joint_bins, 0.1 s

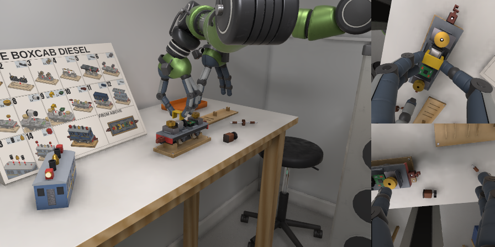R joints -6 -14 108 39 -88 98, 367 -118 124, 0 0 -100, -2 -100 0, 126, tips 0 -75 145, 12 74 147, -12 74 147. L joints -39 -7 99 -29 -78 -122, 375 35 107, -15 2 -99, 94 31 -14, 25, tips 0 18 145, 12 -20 150, -12 -28 147. Torso joints 843. Base. Camera -166 697 351, 58 -75 -31, -79 -62 2

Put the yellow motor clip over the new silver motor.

128 128 128 128 128 128 255 128 128 128 128 128 128 128 128 128 128 128 125 128 131 129 20 128 128 128 128 128 128 128 128 128 128 128 128 128
